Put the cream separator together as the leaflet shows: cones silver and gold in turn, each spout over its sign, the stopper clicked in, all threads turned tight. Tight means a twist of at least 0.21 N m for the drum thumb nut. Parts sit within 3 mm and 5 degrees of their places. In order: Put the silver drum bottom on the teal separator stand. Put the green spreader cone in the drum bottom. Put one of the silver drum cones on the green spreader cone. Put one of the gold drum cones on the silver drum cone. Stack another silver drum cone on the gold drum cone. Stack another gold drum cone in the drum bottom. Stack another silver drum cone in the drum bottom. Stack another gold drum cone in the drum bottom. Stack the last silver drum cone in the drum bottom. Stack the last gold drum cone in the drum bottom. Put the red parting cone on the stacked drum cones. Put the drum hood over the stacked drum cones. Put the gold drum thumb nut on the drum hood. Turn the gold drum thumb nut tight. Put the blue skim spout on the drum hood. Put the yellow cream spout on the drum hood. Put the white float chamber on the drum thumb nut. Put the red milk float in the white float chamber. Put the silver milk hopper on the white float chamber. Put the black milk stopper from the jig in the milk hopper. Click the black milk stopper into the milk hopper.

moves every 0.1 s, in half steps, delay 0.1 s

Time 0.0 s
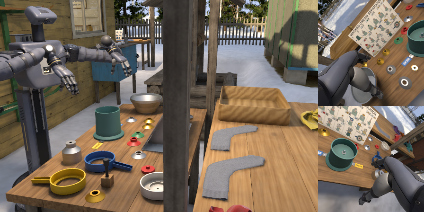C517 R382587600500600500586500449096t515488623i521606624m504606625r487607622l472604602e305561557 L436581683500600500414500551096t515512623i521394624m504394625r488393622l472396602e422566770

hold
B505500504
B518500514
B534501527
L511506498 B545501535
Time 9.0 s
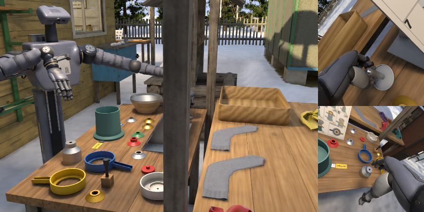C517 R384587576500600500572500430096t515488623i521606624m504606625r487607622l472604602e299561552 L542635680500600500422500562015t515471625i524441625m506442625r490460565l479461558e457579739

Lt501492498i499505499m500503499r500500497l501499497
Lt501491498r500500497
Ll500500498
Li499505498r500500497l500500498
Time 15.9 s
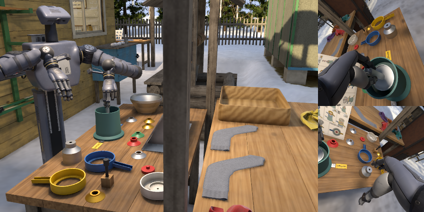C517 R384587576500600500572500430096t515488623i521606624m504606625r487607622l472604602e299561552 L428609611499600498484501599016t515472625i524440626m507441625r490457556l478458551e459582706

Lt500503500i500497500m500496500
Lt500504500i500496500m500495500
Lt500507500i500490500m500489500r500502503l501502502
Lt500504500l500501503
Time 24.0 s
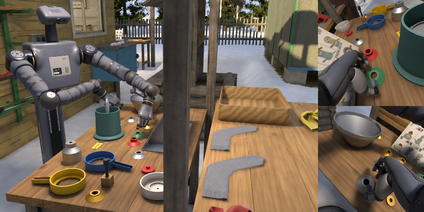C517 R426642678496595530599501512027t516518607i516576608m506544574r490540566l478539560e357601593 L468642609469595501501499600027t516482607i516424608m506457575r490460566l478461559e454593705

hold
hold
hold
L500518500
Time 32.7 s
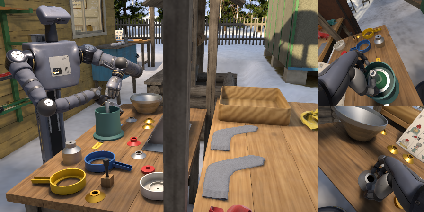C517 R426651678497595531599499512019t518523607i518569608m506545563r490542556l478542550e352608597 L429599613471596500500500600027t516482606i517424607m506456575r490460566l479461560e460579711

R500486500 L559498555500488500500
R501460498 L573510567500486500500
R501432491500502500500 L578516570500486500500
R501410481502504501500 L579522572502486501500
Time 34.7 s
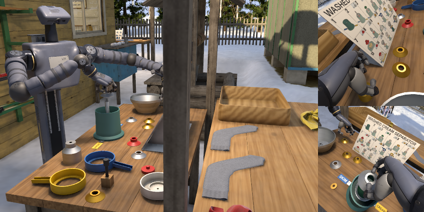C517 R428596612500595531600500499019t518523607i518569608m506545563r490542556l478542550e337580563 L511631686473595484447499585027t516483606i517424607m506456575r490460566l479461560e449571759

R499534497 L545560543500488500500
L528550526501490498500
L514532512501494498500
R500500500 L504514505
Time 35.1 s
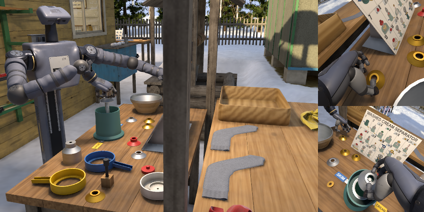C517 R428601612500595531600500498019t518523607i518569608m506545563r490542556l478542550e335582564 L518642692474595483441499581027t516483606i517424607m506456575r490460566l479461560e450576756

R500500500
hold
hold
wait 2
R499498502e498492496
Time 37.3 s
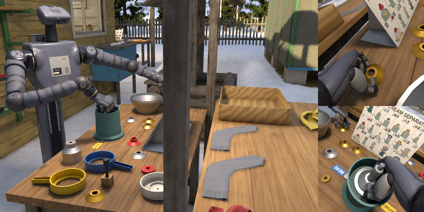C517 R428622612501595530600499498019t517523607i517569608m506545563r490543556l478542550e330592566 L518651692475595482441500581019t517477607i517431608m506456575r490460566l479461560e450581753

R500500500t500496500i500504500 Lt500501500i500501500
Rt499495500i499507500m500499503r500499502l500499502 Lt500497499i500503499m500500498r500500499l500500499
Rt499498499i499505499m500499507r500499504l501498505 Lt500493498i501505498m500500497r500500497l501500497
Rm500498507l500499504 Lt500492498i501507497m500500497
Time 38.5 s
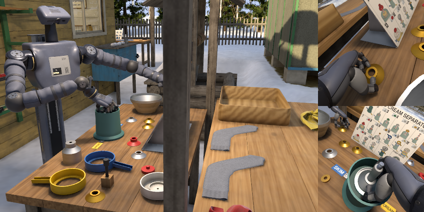C517 R428621612501596530600499498027t516518606i517576607m506544576r490540566l479539561e331591566 L518650692475595482441500581018t517477607i517432608m506456566r490459558l479461553e449580754

R501432503m500500499l500500499 L479432485500502500500
R498416503m500499498 L461420476m500499498r500499499l500499499
R499416502 L445420467497504501500
R497430498l500500499e515458489 L437426461
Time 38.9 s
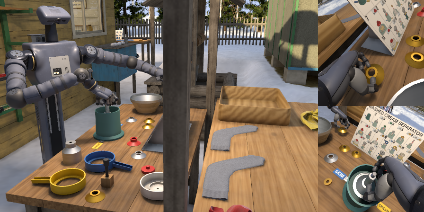C517 R428606612501595530600499498026t516518606i517576607m506544575r490540566l479539561e334584564 L512635689475595482442500582018t517477607i517432608m506455563r490459557l479460552e448570762

R487454487 L433432456499504502500r500499499l500499499
R475476473 L430434454
R459502457 L426436452500504500500
R447522447 L425438453
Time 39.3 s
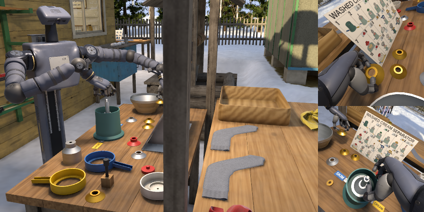C517 R423598606501595530600499498026t516518606i517576607m506543574r490540566l479540560e329581561 L495619678475595483445500583019t517477607i517432608m506455563r490458556l478459551e445561767

R444534444 L424442452499504502500
R449536448 L424446452
R460532460 L424448452500504500500
R473524472 L425448453500504500500
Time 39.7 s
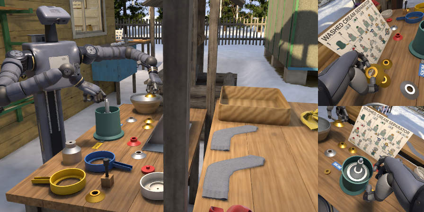C517 R413605596501595530600499498026t516518606i517576607m506543574r490540566l479540560e314584558 L480608669474595483446500584019t517477607i517432608m506455563r490458556l478459551e444558769

R487512487 L426452452
R497504498499500502500 L431458455499502502500e514510483
L446468465
R500498500 L463476477500502500500
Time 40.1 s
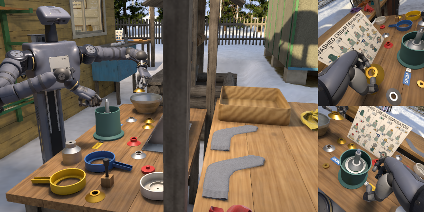C517 R411607594501596530600500498026t516518606i517576607m506543574r490540566l479540560e312584558 L464598658474595483448501585019t517477607i517432608m506455563r490458556l478459551e447560766

L481488489
L493496495
hold
hold
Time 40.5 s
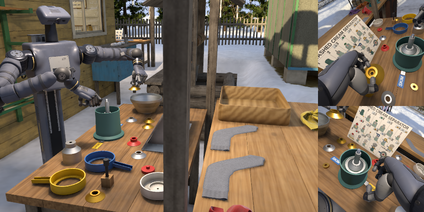C517 R411607594501596530600500498026t516518606i517576607m506543574r490540566l479540560e312584558 L462596657474595484448501586019t517477607i517432608m506455563r490458556l478459551e448561764

hold
B501500496
B502500489
B504500480
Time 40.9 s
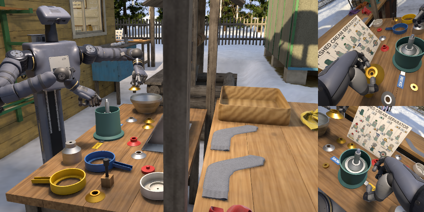C517 R410607593501596529600500497026t516518606i517576607m506543574r490540566l479540560e311584558 L461596655474595484450501586019t517477607i517432608m506455563r490458556l478459551e449561762

B505500473
L499500497 B507500466
B508500459
R498500499 B510500451
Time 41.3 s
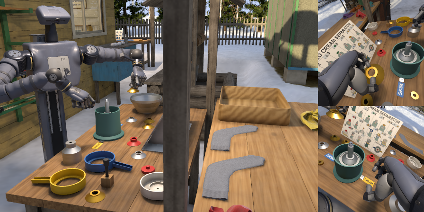C517 R400607581505596529599500485026t516518606i517576607m506543574r490540566l479540560e300584558 L459596637472595487460501592019t517477607i517432608m506455563r490458556l478459551e458561748

L499500497 B511499445
B512499440
Lt499492496r500499500 B513499435
R498500499 B514499431
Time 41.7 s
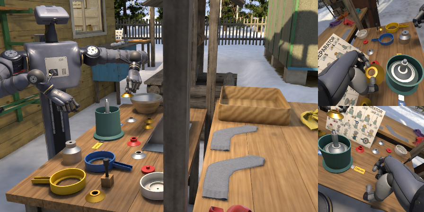C517 R382607565510596528594500467026t516518606i517576607m506543574r490540566l479540560e280584562 L451596609470595493478501598019t517477607i517432608m506455563r490457556l478459551e470561719

B515499426
L498498499 B515499423
L498498499500502500500 B516499420
B516499418
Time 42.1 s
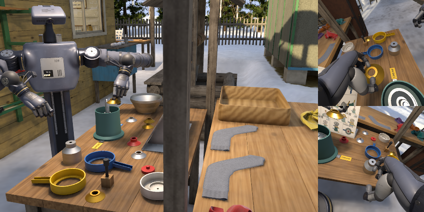C517 R360607553515596525585500448026t516518606i517576607m506543574r490540566l479540560e257584572 L436596581469595499499500600018t517477607i517431608m506455563r490457556l478459551e478561681

L497500501 B516499417
B516498417
B516498417
B516498419
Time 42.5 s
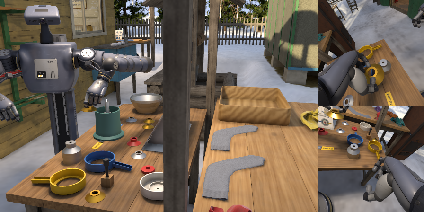C517 R330607544521596520570500428026t516518606i517576607m506543574r490540566l479540560e235584588 L410596552470595507525500597018t517477607i517431608m506455563r490457556l478459551e476561638

B516498422
B515498425
B514499428
L502498501 B513499432
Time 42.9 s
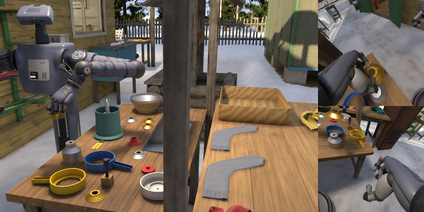C517 R301607542526596515551500414026t516518606i517576607m506543574r490540566l479540560e219584607 L381596532472595514546500589018t517477607i517431608m506455563r490457556l478459551e466561600

B512499436
B511499441
B510499448
L502500501 B509499455
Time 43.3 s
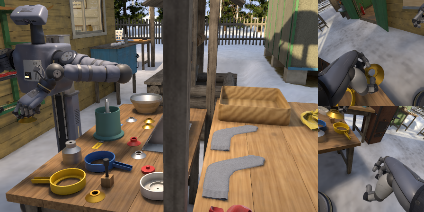C517 R277607546528596510534500406026t516518606i517576607m506543574r490540566l479540560e210584625 L354596520476595519563500578018t517477607i517431608m506455563r490457556l478459551e451561574

B507499462
L502500501500498500500 B506499469
B504499476
R503500499 L502500501 B503499483
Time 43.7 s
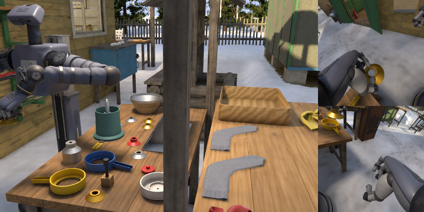C517 R267607549529596507525500403026t516518606i517576607m506543574r490540566l479540560e206584634 L342596517477595521569500573018t517477607i517431608m506455563r490457556l478459551e442561560

L504498501
R503498499 B504499501
L502500501 B512499514
B524500529
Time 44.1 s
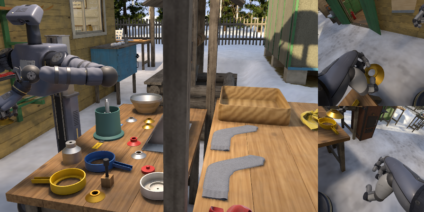C517 R267606547528596507526499403026t516518606i517576607m506543574r490540566l479540560e205584633 L341596515477595520568501573018t517477607i517431608m506455563r490457556l478459551e440561558

R499504494 L499504494 B535501546
B544502559
R503502495 B552503568
L503500499 B559504576
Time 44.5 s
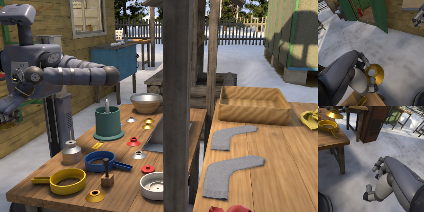C517 R274607523527596511539500408026t516518606i517576607m506543574r490540566l479540560e201584598 L352596502475595517558500582018t517477607i517431608m506455563r490457556l478459551e445560558

B564505581
R501502496 B567506584
B567507583
R504500501 B566506579
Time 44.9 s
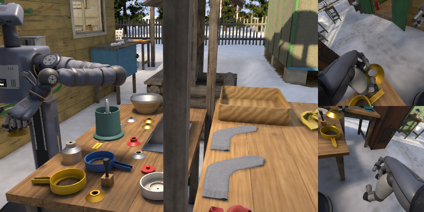C517 R298607481523595518562500421026t516518606i517576607m506543574r490540566l479540560e207584542 L379596482471595510534500594018t517477607i517431608m506455563r490457556l478459551e453560560

B562506572
B557505565
B549505556
R498498503 B540504544
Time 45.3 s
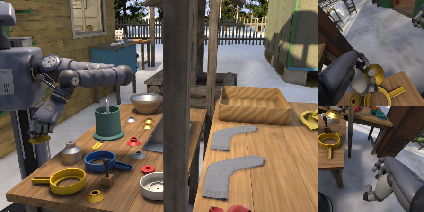C517 R322607456519595523576500435026t516518606i517576607m506543574r490540566l479540560e222584496 L402596472469595505515500599018t517477607i517431608m506455563r490457556l478459551e459560564

B530503532
L498496503 B519502517
R495498504 B508502506
L494496501 B501502504
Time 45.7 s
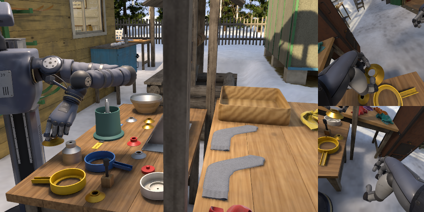C517 R328607449518596523579500438026t516518606i517576607m506543574r490540566l479540560e228584480 L407596469469595503511500599018t517477607i517431608m506455563r490457556l478459551e461561563

B499502510
L501500503 B499502520
L504502501 B500502528
B500502535
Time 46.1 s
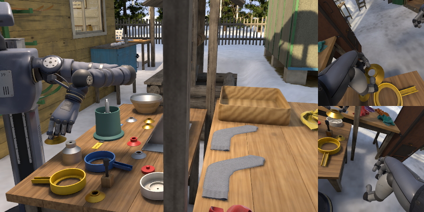C517 R334607451517596524581500442026t516518606i517576607m506543574r490540566l479540560e232584477 L412596474469595502506500600018t517477607i517431608m506455563r490457556l478459551e461561570

L502500501 B500502540
B500502546
R502498501 B500502552
L502500501 B500502557
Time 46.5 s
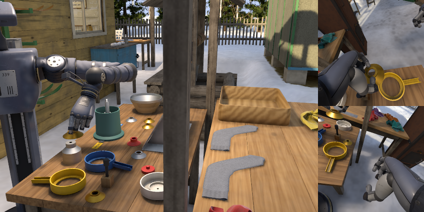C517 R351607453514596526589500454026t516518606i517576607m506543574r490540566l479540560e247584465 L425596487469595497493500600018t517477607i517431608m506455563r490457556l478459551e460561589

B500502562
B500502567
B499502571
L499500502 B499502574
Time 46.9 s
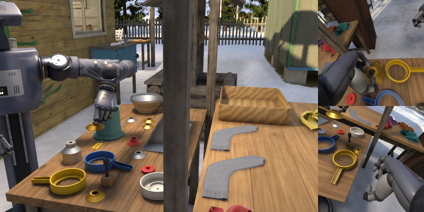C517 R374607461508596528596500472026t516518606i517576607m506543574r490540566l479540560e269584453 L440596509470595491473500596018t517477607i517431608m506455563r490457556l478459551e454560616

B499502578
R501500503 B499502581
B499502583
L499498502 B499502584
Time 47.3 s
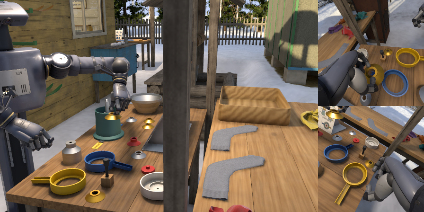C517 R399607478501596530600500496026t516518606i517576607m506543574r490540566l479540560e300584444 L452596540473595484451500587018t517477607i517431608m506455563r490457556l478459551e440560647

B499502584
B498503584
Lt498492497 B498503583
B498503582
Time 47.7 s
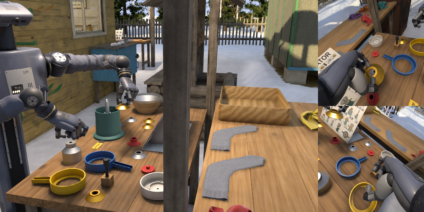C517 R421607501494596529598500521026t516518606i517576607m506543574r490540566l479540560e333584443 L456596574478595478430500572018t516477607i517431608m506455563r490457556l478459551e417560675

B498503580
B497503578
B497503575
B498503572
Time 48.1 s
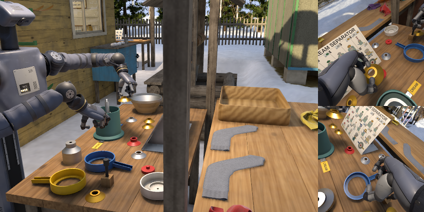C517 R436607529486596526589500546026t516518606i517576607m506543574r490540566l479540560e363584449 L451596609484595473414500551018t515477607i517431608m506455563r490457556l478459551e390560694

B498504567
R501500498 L501500498 B498504561
B499504556
B499504551
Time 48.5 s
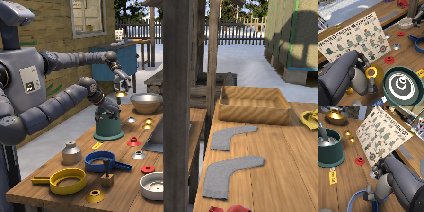C517 R442607551482596523579500561026t516518606i517576607m506543574r490540566l479540560e386584459 L442596632490595471406500534018t514477607i517431608m506455563r490457556l478459551e366560705

B499504543
Lt502492497 B499504537
R499500497 B499504531
R499500497 L501500498 B500504523
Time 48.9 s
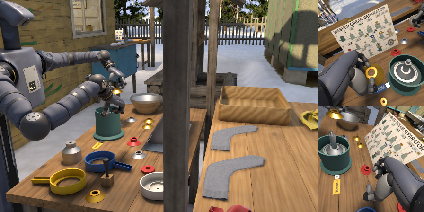C517 R444607562480596521573500569026t516518606i517576607m506543574r490540566l479540560e398584468 L436596643493595470403500525018t516477607i517431608m506455563r490457556l478459551e350560710

B500504516
R499500497 L502500497 B500504509
hold
hold
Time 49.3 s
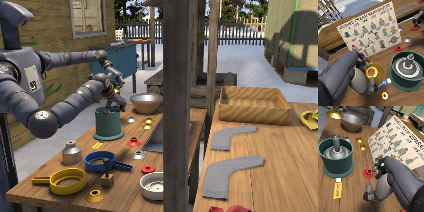C517 R444607566479596521570500571026t516518606i517576607m506543574r490540566l479540560e401584470 L433596646494595470402500522019t516477607i517431608m506455563r490457556l478459551e346561711

hold
hold
R513516492500506500500t500499500i500501500 L496494481500508500500 B500500500
R527532485500510500500 L493490457500516500500
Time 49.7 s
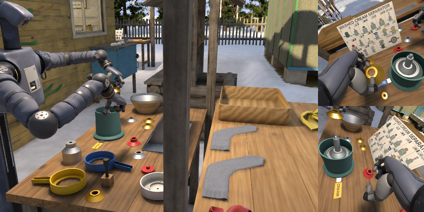C517 R444608565480596521572500570026t516518606i517576607m506543574r490540566l479540560e401584470 L433596645493595470403500524019t516477607i517431608m506455563r490457556l478459551e347562710

R541548475500516500500 L491486436500524500500
R552560470500520500500 L490484423500530500500
R556568468502522501500 L488484414500532500500
R559568468502524501500 L488486412500534500500
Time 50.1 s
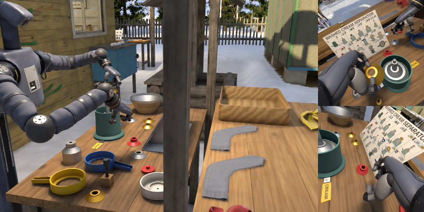C517 R455620560482595524580500560027t517518606i517576607m506543574r490540566l479540560e398589469 L431593629487595472410500544018t516477607i517431608m506455563r490457556l478459551e359569707

R557568466500524500500 L487494413500534500500
R556568468501524498500 L488504422500530500500
R555564470501522498500 L491518443500524500500
R551556472500520500500 L495532465499516502500
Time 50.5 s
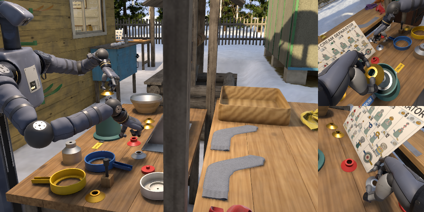C517 R469636552486595528590500543027t517518606i517576607m506543574r490540566l479540560e396594471 L428594612481595476423500564018t516477607i517431608m506455563r490457556l478459551e372576700

R536544479498516499500 L497538486499508502500
R525530485498512499500 L499536497
R512514494 L499520502
R504504498 L497506501
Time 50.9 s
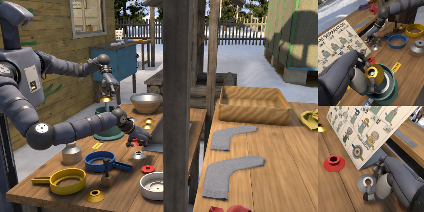C517 R474642550488595528593501537027t517518606i517576607m506543574r490540566l479540560e397596473 L428600611480595476424500565018t516477607i517431608m506455563r490457556l478459551e372579699

L498500499
hold
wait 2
R497518501 L502510501
R497536501501500498500 L502522501501500503500
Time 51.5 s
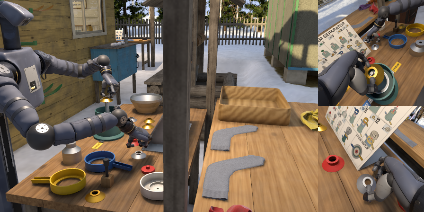C517 R474642550489595528593500537027t517518606i517576607m506543574r490540566l479540560e396597474 L428600611480595476424500565018t516477607i517431608m506455563r490457556l478459551e372579699

R499542502 L502532501
R499534502 L502536501
R500522500 L499540502
R500506500 L499542502
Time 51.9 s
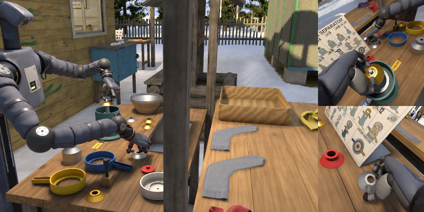C517 R473651550489595529593500537027t517518606i517576607m506543574r490540566l479540560e395600475 L428608611478595477424499565018t516477607i517431608m506455563r490457556l478459551e370582699

L500546500
Rt500504500i500496500 L500544500
Rt500505500i500495500 L500540500
Ri500495500 L500532500t500494497i501507498e496504499
